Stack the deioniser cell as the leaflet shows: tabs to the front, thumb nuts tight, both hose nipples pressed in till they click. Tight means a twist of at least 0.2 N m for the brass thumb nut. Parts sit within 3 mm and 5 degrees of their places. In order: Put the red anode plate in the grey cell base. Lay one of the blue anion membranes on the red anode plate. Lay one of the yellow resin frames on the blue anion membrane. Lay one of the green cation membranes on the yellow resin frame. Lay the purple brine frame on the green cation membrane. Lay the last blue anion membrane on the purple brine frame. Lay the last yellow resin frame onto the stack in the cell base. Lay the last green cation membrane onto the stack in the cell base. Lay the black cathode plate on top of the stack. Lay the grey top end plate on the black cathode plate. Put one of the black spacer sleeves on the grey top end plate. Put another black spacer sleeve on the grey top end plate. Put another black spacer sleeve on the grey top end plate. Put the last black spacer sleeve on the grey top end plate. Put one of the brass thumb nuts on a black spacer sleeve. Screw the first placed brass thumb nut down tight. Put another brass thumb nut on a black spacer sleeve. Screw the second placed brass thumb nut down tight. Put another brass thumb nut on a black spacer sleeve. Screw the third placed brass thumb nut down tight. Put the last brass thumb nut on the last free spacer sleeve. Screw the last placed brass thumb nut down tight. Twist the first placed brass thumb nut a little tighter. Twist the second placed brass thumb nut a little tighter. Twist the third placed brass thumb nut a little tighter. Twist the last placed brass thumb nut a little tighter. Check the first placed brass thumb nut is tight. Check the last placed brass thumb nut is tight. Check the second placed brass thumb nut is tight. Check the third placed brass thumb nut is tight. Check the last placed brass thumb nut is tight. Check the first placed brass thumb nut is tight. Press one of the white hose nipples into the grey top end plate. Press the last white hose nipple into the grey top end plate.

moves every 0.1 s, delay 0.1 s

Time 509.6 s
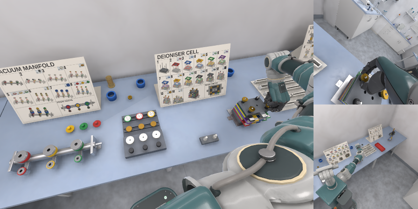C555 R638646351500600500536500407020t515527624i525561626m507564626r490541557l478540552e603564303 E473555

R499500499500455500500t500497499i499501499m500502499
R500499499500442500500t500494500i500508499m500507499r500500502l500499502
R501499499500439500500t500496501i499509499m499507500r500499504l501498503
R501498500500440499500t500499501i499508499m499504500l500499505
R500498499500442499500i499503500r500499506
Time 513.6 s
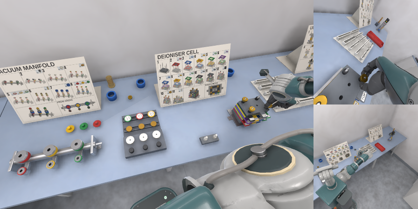C555 R639646351500600500594500534018t515526624i524558626m507558625r490540558l479540553e614539282 E473555

Rt501519495i498487496m499491496
R499500499500502501500t501520494r500501499
R499500499500507501500t501522494i497487495m500491496l500501499
R499500499500511500500t502524493i496485495m500490496r499501499
R499500499499514500500t502522493i496486495m500491496r499501499l500501499
R499500498499515500500t503523493
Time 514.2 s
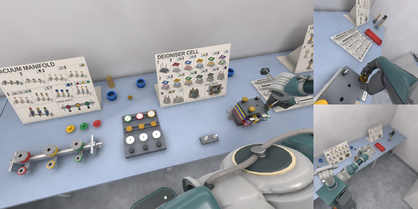C555 R639646351500600500597500524016t513526624i525557626m506557625r490542557l478541551e614541283 E473555

R499500498500515500500t505526492i497485494m499489495r500501499
R499500497500515500500t506528490i496484493m499488494
R499500497500515500500t508530490i496484493m499487493
R499500497500515500500
R499500497500515500500t510529490
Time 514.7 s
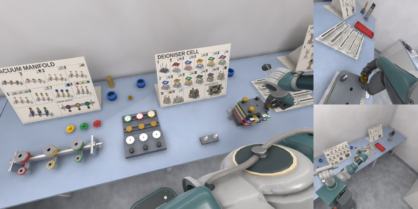C555 R639646351500600500600500498015t510527624i525556626m507557625r490543556l478542551e613545286 E473555

R499500497500516501500
R499500496499516501500t513529489m498486492
R499500496499515500500
R499500497500511500500t514529490i495484493m497486493
R499499498500508500500
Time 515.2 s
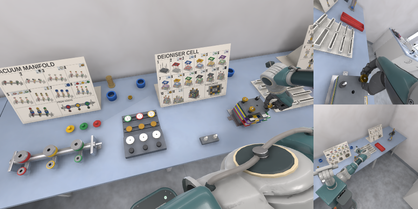C555 R639647350500600500596500473014t509528624i525556626m508557624r490543556l478542551e612548289 E473555

R499499498500506500500t515529490i495483493
R499499498500506500500
R500499499500505500500t515529489i494482492m500490495
R501499500500506500500i493480491m501493497
R501499500500509500500
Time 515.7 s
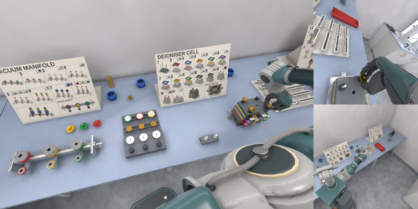C555 R639647350499600500593500464012t511528624i524558627m505553623r490543556l478542551e612550291 E473555

R501499499501512500500
R501498501501511499500
R502498502501509499500i502479491m499497498
R502498502500506499500
R502498502501506499500
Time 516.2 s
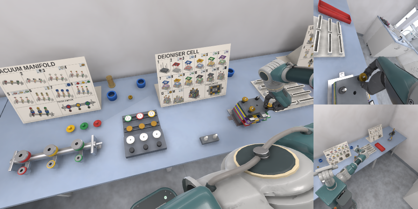C555 R639647349499600500587501450010t513530623i518558626m505551622r490543556l478542551e611552293 E473555

R503498502501506499500m500498500
R503498501501506499500
R503498501500509499500
R502498501500512499500
R502498501501512500500
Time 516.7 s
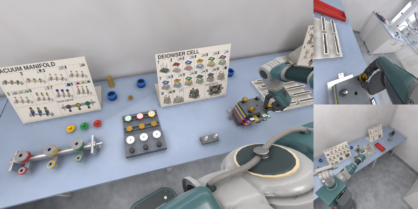C555 R639647349499600499580500440010t511530623i518558626m505551623r490543556l478542551e610555295 E473555

R503498501501509500500
R503498501501506499500i501478490
R503497501500505499500
R503497501501506499500
R504497503501506499500t512525491i493481492m500495497
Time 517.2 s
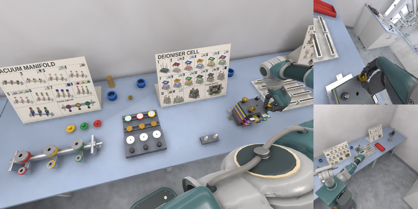C555 R638647349498600499572500431007t511531623i528556626m505549622r490543556l478542551e610556296 E473555

hold
Rt514524491i493481491m500497497
Rt516524491i497479490m500500499
hold
hold
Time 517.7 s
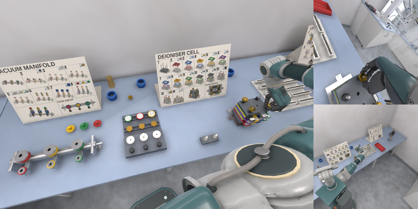C555 R638647349498600499569500428003t510533622i530555626m505546620r490543556l478542551e609557297 E473555

R499499500500500500500t508522492i491487495m500499500
hold
R500499500t508524491i491484494m500496499
Rt508524492i492480493m500495499
hold
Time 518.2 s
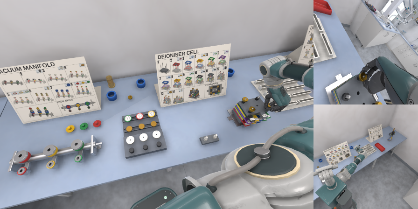C555 R638647349498600498569500428000t508537621i525558627m505546620r490543556l478542551e609557296 E473555

Rt510522492i495477492m500495498
R499498499t510522491i499477491
Rm499494497
Ri492480492
R499498503t509521490m498493496
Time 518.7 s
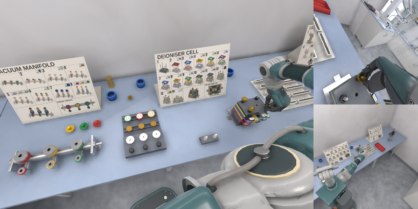C555 R637648348498600498569500428000t509538622i526553626m506547622r490543556l478542551e609557297 E473555

Rm500493496
R500498503t509519490m501494496
R503497505502499499500t508510495i499493497m502501499r500499502l500499501
R505495506t507493500i501507500m502516503r500498506l501499503
R505495506502498499500t508483502i502516499m502520503r500497507l501498508
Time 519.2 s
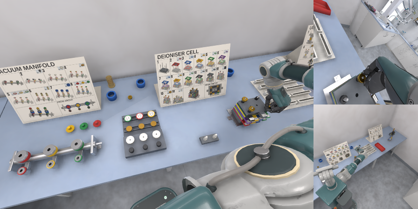C555 R638648348499600498570500428000t508537621i524553626m503548622r490542557l478541551e609557297 E473555

R504496506502493499500t509482503i501516499m502522504r500499507l501498505
R503497505501474499500t511485503i499515498
R502499502500455499500t508493502i499506500m501506501r500500502l500500502
R500498500500444500500t501501501i499501500r500500502l500500502
R498497499500444500500t498504500m501499499
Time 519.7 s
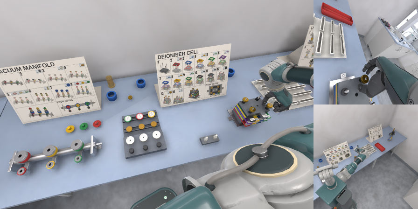C555 R640647350500600500596500472039t518518624i524571625m506572626r490540565l479539558e612548289 E473555

R498498499500451500500l500500501
R498499500500461500500t498503500
R499500500501474500500
R499499500501484500500
Rt500501500m500499500
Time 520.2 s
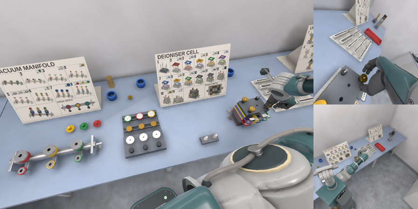C555 R640647350500600500596500530033t515523624i524570625m506571625r490540566l478539559e614540283 E473555

R498499499500497500500
hold
R499500499500500500500
hold
R499499500
R498499501
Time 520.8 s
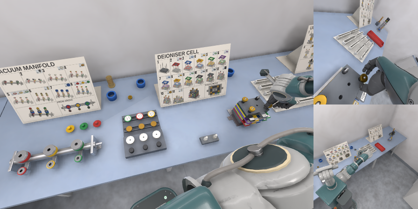C555 R639647350500600500594500534032t515523624i524570625m506570625r490540566l478539559e614538283 E473555

R497499501
hold
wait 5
R498499499
hold
hold
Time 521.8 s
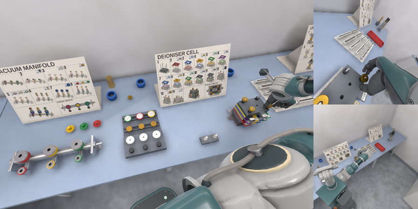C555 R639647351500600500594500534032t515523624i524570625m506570625r490540566l478539559e614539283 E473555

hold
Rt500503500i500496500m500496500
Rt500505500i500495500m500495500
Ri500495500m500495500
Rt500504500i500495500m500495500
Rt500499500i500495500m500495500
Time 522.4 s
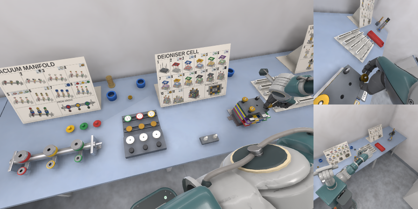C555 R639646351500600500594500534024t515527624i524565625m506565625r490540566l478539559e614539283 E473555

Ri500495500m500495500
Ri500494500m500499500
R499500499t500506499i500498499m500499499
Rt500512498i499496498m500496498r500500497l501500498
Rt501512497
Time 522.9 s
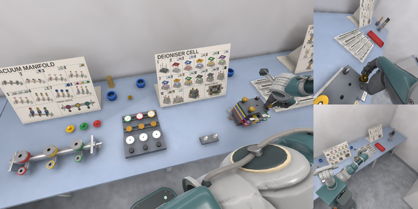C555 R639647351500600500594500534019t515527624i524561625m506561625r490540566l478539559e614539283 E473555

Ri499495498m500495498r500500497l501501497
Ri499494498m499494498r500500497
Rt501510498r500500497l501500498
Rt501511498r500500497l500500498
Rm500495498r500500497l500500498
Rt501512497l500500498
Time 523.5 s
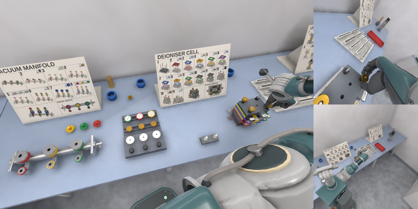C555 R639647351500600500594500534018t515528624i524561625m506561625r490540560l479540554e614539283 E473555

Ri499494498r500501497l500501498
Rt501513497l500501498
Rt502520494i498490497m500491496
R499499499501501500500t503525492i498488496m500489495r500501499l500501499
R499499499501505500500t503526491i498487496m499488495l500501499
R499499499500510500500t503526490i498487495m499487494
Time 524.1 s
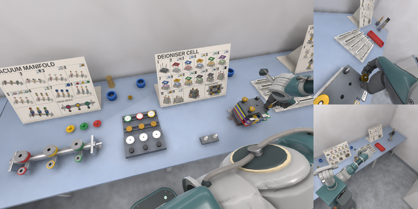C555 R639647351500600500594500533017t515529624i524560625m507560625r490541557l478541552e614539283 E473555

R499499499500514500500t503527490i497486495r499501499
R500499499500515500500t504528490m500486494
R500499499500515500500t506528490r500501499
R499499498500515500500m499486493r500501499
R499499498500516500500t508529489
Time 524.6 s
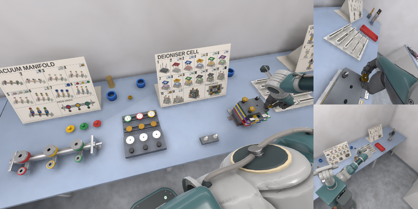C555 R639646351500600500599500510016t511529624i524559625m507561625r490542556l478542551e614542285 E473555

R499500498500516500500
R499499498500515500500t510529489
R499499498500515500500
R499499498500515500500
R499499498500515500500
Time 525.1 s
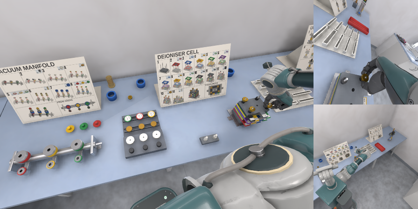C555 R639647351500600500599500484016t511529624i524559625m506561625r490543556l478542551e613547288 E473555

R499499498500515500500t511529489m499485493
R499499498500516500500
R499499498500513500500
R499500498500509500500
R499499498500506500500t512529489i497486494
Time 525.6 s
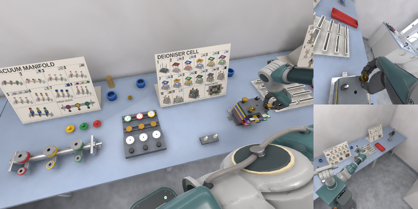C555 R638646351500600500593500463016t512529624i524559625m506561625r490543556l478542551e611550291 E473555

R499499498500506500500
R499500499500506500500
R499499499500506500500
R499499499500505500500
R500500499500505500500
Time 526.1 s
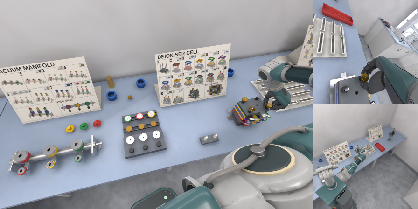C555 R638646351500600500588500453016t513529624i524560625m506560625r490543556l478542551e611552293 E473555

R499499499500505500500
R499499499500506500500
R499500499500506500500
R499499498501506500500t512529488
R499499498501508500500
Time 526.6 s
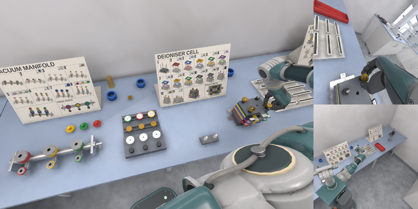C555 R639647351500600500584500446016t513529624i524560625m506560625r490543556l478542551e610554294 E473555

R500499499500511500500
R500499499500514500500
R499499499500516500500
R499499498500512500500
R499499498500507500500
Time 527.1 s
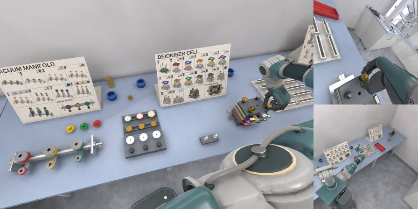C555 R638646351500600500571500430016t514529624i524560625m506561625r490543556l478542551e608557296 E473555

hold
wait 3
R500499498t512530488
hold
hold
R500499498500500500500t508521493i497489496m499490495
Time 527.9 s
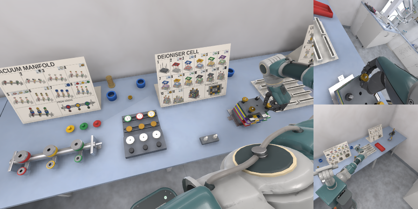C555 R639646351500600500569500428017t515529624i524560625m506560625r490543556l478542551e608557296 E473555

R500499498500499500500t501506499i499497499m500497499
Rt492497500i501502500m500501500
R498499498500495500500t493497500i501503500m500502500
R498499498500476500500t494497500i500503500m500502500
R499499499500456500500t497498500i500503500m500502500
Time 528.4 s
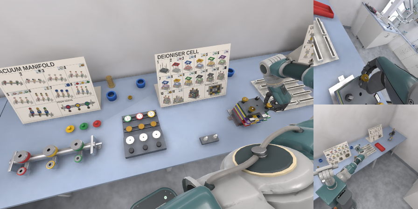C555 R639647351500600500573500432020t517527624i525562625m506562625r490543556l478542551e609555295 E473555

R500498499500444500500t498495500i500507500m500507500r500499502l500499501
R500499500500444500500i500507500m500507500r500499504l501498503e510471475
R499499499500451499500t500498500l501498506
R498499500501460500500r500499506l500499504
R499499499501473500500
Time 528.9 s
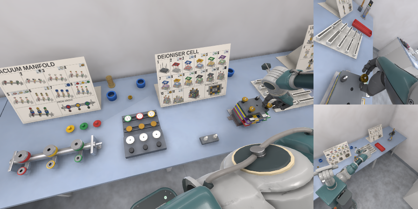C555 R639646351500600500599500513032t515522624i524569625m506570625r490542560l479540555e614541284 E473555

R499499500501483500500t500501500r500500503l500500502
R499499499500492500500r500500502
Rr500500502
R499499499l500500502
hold
